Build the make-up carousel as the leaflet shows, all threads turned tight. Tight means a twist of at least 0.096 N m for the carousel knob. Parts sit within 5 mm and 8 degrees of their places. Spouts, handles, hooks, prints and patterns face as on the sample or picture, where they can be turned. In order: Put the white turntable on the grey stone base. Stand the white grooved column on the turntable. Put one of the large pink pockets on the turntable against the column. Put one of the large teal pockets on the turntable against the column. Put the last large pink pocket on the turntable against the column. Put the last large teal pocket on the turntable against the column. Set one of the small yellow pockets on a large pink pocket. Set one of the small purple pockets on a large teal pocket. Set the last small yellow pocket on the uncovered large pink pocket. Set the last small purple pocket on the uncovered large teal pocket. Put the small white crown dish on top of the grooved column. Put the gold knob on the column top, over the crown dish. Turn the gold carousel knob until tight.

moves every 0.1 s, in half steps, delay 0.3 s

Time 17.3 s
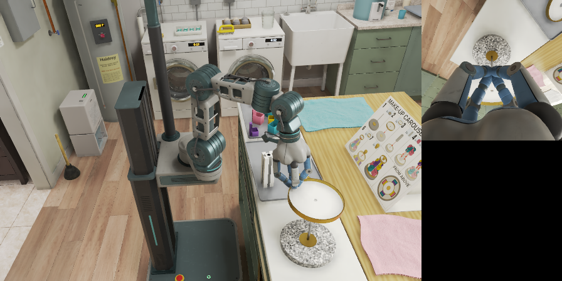C536 R557683439513598486599487497003t500489657i510500657m500511657r490500657e490617490

R498508500i461498465r539498466
R500510500i461498465r539498466
R502510502i461498465r539498466
R500510502i461498465r539498466
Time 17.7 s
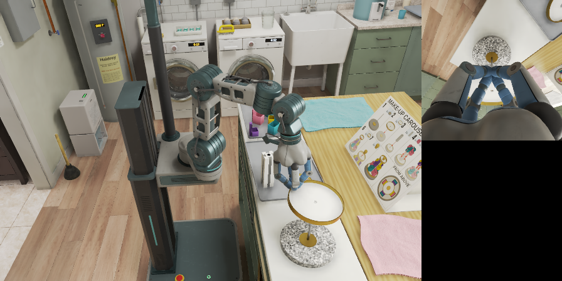C536 R557685439511599487599488497003t500489657i510500656m500511657r490500657e491617489

R500510500i461498465r539498466
R498512500i461498465r539498466
R498516502i461498465r539498466
R500522502i461498465r539498466
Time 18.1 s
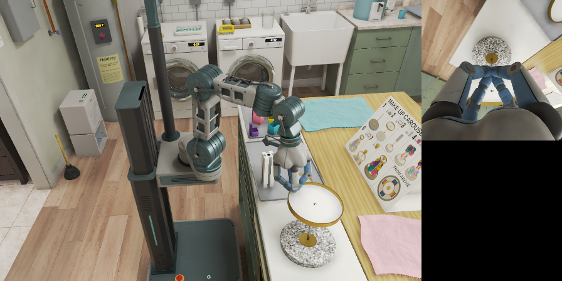C536 R557687439511599487599488497003t500489657i510500656m500511657r490500657e491617489

R500530502i461498465r539498466
R498546502i461498465r539498467
R498564502i461498465m500459464r539498467e503502482
R500572500502500500500i461498465r539498467e509504479
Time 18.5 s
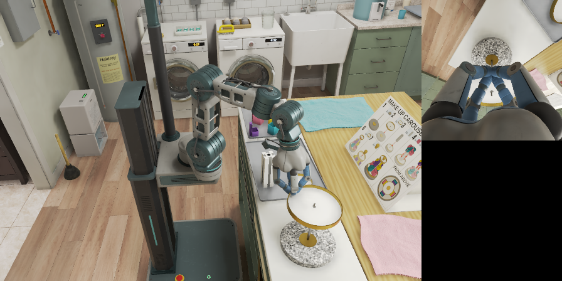C536 R557691439512598487599488497003t500489657i510500656m500511657r490500657e491617489

R498574500i461498465r539498467
R500574502i461498465r539498467
R498574502i461498465r539498467
R498572500498500498500i461498465r539498467
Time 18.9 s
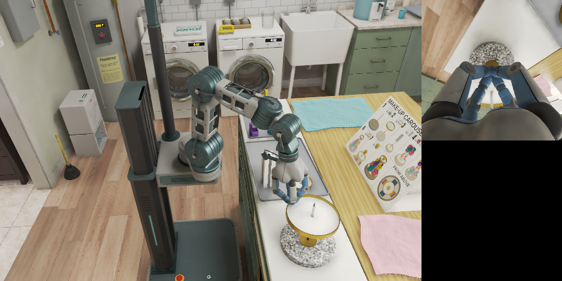C536 R557703439512598487599488497002t500489657i510500656m500511657r490500657e492618486

R498566500i461498465r539498467
R500554502494498496500i461498465r539498467
R498542502492500493500i461498465r539498467
R498528502494500494500i461498465r539498467
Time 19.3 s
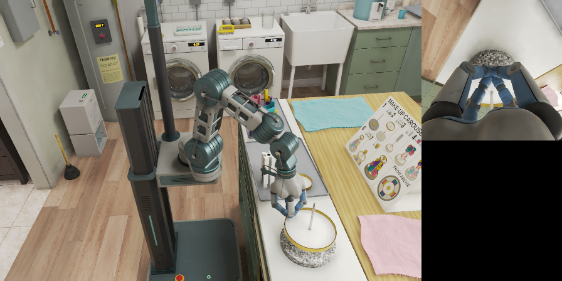C536 R557719439512598487599488497002t500489657i510500656m500511657r490500656e497619483

R498516500496500496500t500522486i468498476m500467475r531498477
R500508500t500508496i488499493m500488493r511499494
Rt500499500i501500500m500501500r499500500
Rt500497500i503500500m500503500r497500500
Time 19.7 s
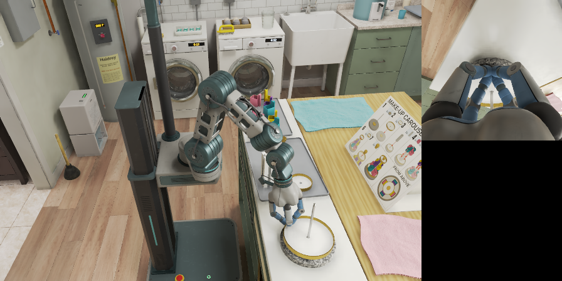C536 R557729439515597484599484498002t500489657i510500656m500511657r490500656e500620481

Rt500496499i504500499m500504499r496500499
Rt500490500i510500500m500509500r490500500
Rt500490500i511500500m500510500r489500500
Rt500494501i507500501m500506501r493500501
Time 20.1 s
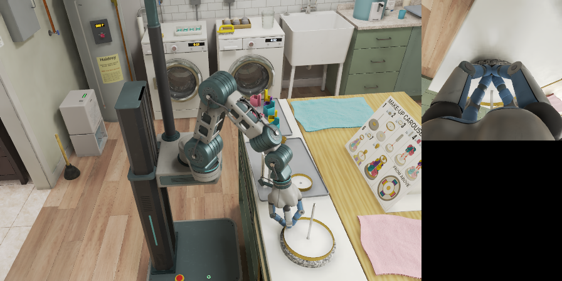C536 R557730439516597483599483498008t500487657i512500657m500513657r487500657e500620481

Rt500499500r498500500
Rt500501500i500500501
Ri499500500m500499500r501500500
hold
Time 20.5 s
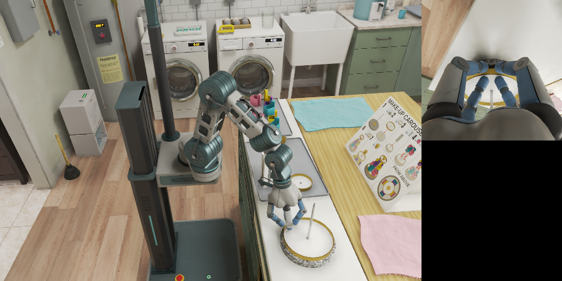C536 R557730439516597483599483498027t500477657i522500657m500522657r477500657e500620481

hold
R500490500
R500478500
R500464506500498500500
R499454514500492502500t500494500i506500500m500507500r493500500
R496444532500478506500t500486500i514500500m500515500r486500500
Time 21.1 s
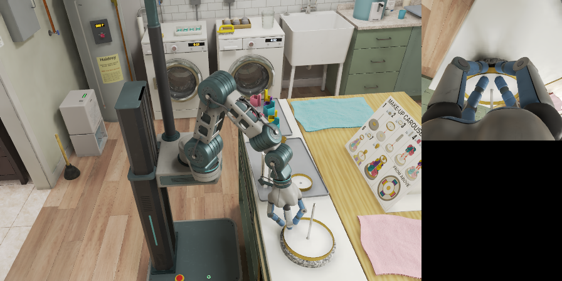C536 R557728439516597483599483498025t500478657i522500657m500522658r478500657e499619482

R491438548497462510500m500513500r487500500
R488438561497446514500
R490444569497434518500
R489452571499424518500
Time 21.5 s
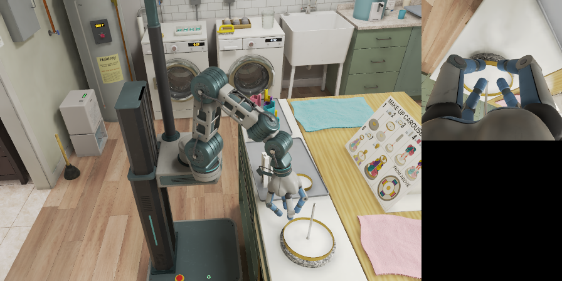C536 R556718444516597484599486509044t500468657i530500658m500531658r469500657e494618486

R489460571501420518500
R489464571501418518500
R491466572501416516500
R489468575503416514500
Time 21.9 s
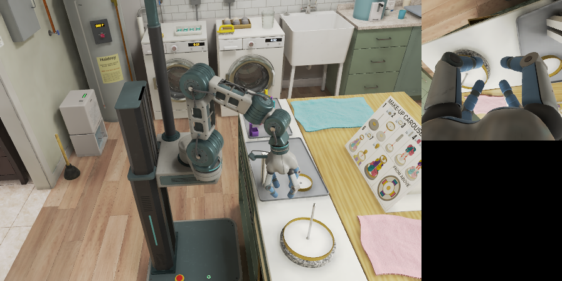C536 R553706458511599489583497556053t500464657i536500657m500536658r464500657e484617492

R487470577505418514500
R487472583505422512500
R486476589505428508500e487502491
R486482585506444506500e491502489
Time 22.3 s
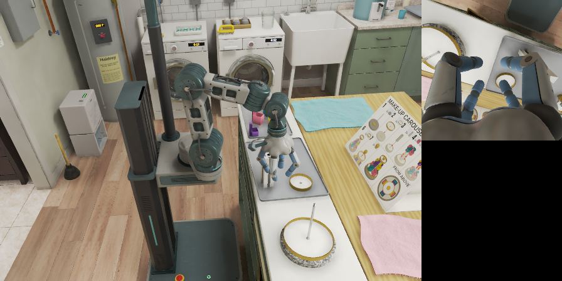C536 R551699474506600494535503594053t500464657i536500657m500536658r464500657e479618493

R487490575506464504500
R493502554504480504500
R496508532
R497510514
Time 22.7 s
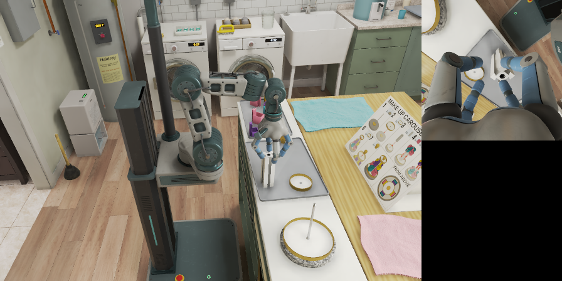C536 R548694492502600499489501599053t500464657i536500657m500536658r464500657e476618492

R500508504
hold
R500502500
hold
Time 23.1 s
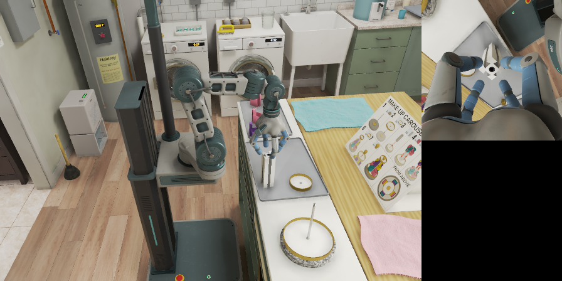C536 R547695499500600500483500598053t500464657i536500657m500536658r464500657e476619491

hold
R500510500500498500500
R500522500
R500542500
R500558500
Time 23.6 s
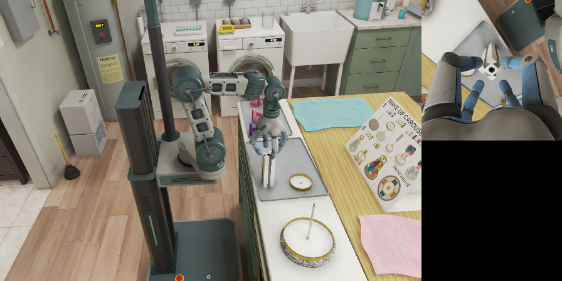C536 R547696499500600500483500599053t500464657i536500657m500536658r464500657e476619492

R500564500
R500562500
R500550500
R500538500t500504500i495500500m500495500r505500500
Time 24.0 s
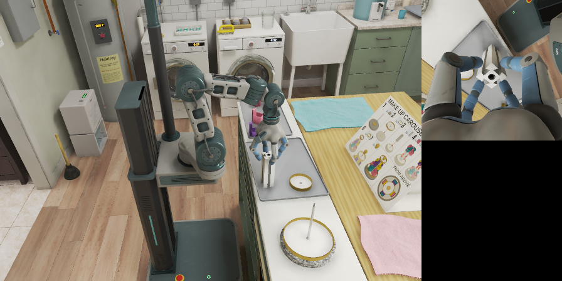C536 R547704499500600500482500598053t500464657i536500657m500536658r464500657e478618492

R500526500
R500516500t500504500i495500500m500495500r505500500e508496493
Rt500504500i495500500m500495500r505500500
Rt500504500i495500500m500495500r505500500
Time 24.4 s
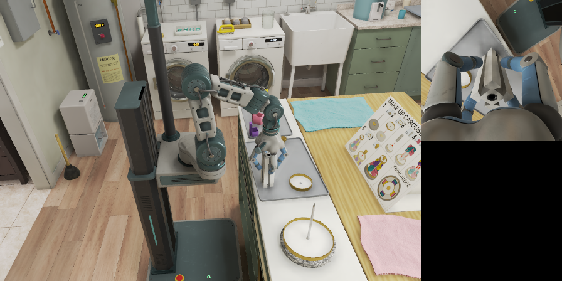C536 R547716499500600500482500598051t500465657i535500657m500535658r465500657e483618492

Rt500504500i495500500m500495500r505500500
Rt500504500i495500500m500494500r505500500
Rt500499500i498500499m500498499r501500499
Rt500507497i487500494m500487494r512500494
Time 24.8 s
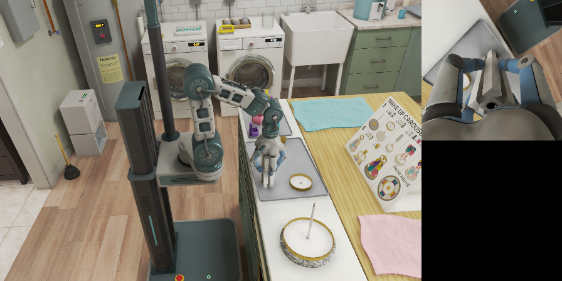C536 R547718499500600500482500598040t500470657i529500658m500529658r471500657e484617491

Rt500514493i477500488m500476488r523500488
Rt500519491i470500484m500470484r530500484
Rm500471484
R500488500m500471484
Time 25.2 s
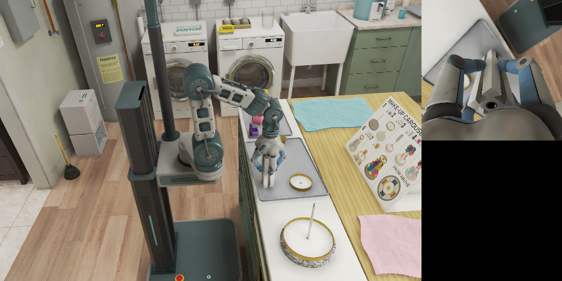C536 R547718499500600500482500598035t500473657i527500657m500526657r473500657e484617491

R500476500
R502458494500502500500
R505442486500506500500t500515493
R510422471500512500500
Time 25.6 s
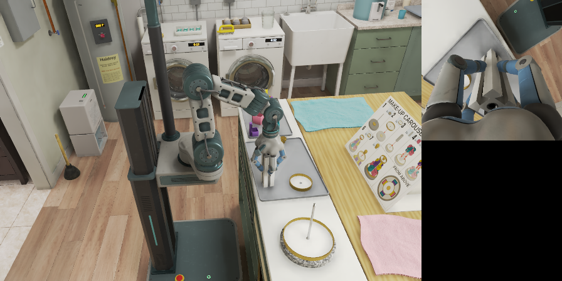C536 R547716499500600500482500598031t500475656i525500657m500525657r475500656e484617491

R515410453500522500500
R520406437500532500500
R523408427500540500500
R527414422500546500500
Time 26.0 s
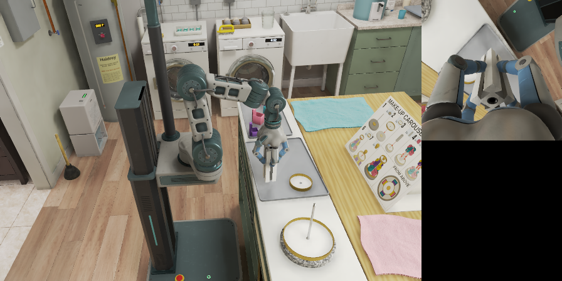C536 R548702494500600500489500599031t500475655i525500657m500525657r475500656e479618491

R527420418500552500500
R530426412500554502500
R530432408498554502500
R532442404498552500500
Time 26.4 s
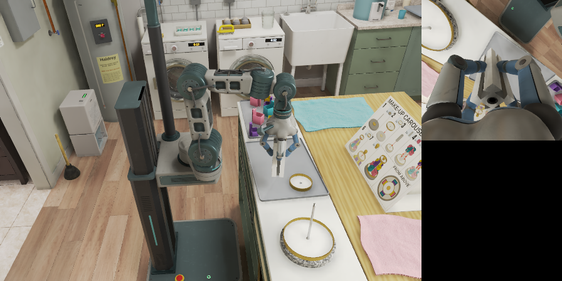C536 R553683478501600501520499598031t500475655i525500657m500525657r475500656e481617492

R534446404500550498500
R535456398500546500500
R535470394498540500500
R535486398498530500500
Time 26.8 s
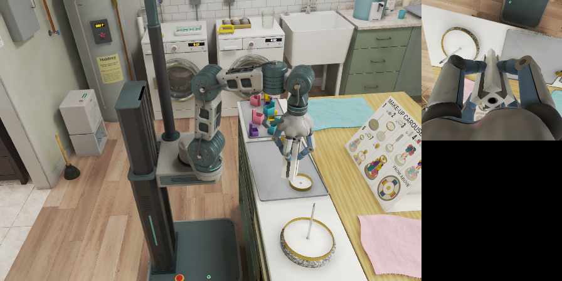C536 R560669458500600500556500583031t500475655i525500657m500525657r475500656e494617489

R530498408498520500500
R527508424498512500500
R522514441498506500500
R515514461
